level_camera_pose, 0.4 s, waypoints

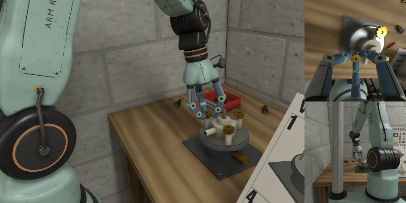R 121 314 574, 14 98 -12, 7 -13 -99, 19, tips 0 -17 145, 17 9 147, -14 10 145. Base. Camera 421, -4 42 91, 100 9 0
R530578394514598488507487401019t500500500i500500500m500500500 B500500500

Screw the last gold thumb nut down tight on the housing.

R530577394514598487518484403006t500502499i496498499m502498499
